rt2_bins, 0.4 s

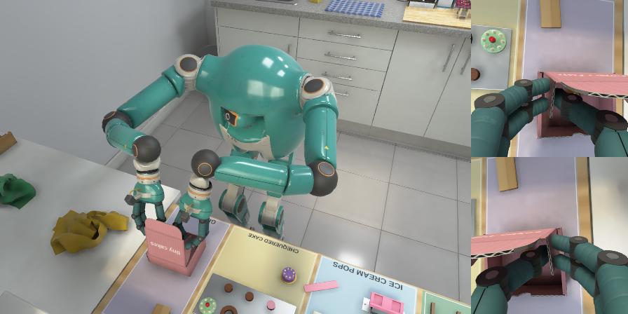R 623 -81 124, 43 12 -90, 2 -99 -12, 0, tips 0 -5 145, 12 9 146, -12 11 146. L 618 38 127, 43 -11 -90, 0 -99 12, 0, tips 0 9 145, 12 -6 146, -12 -6 147. Base. Camera 1040 400 931, -66 -32 -68, -40 91 -4

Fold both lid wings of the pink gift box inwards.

0 119 132 122 150 100 86 255 128 128 128 128 128 128 128 128 128 120 125 123 106 101 171 254 128 128 128 128 128 128 128 128 128 128 128 128
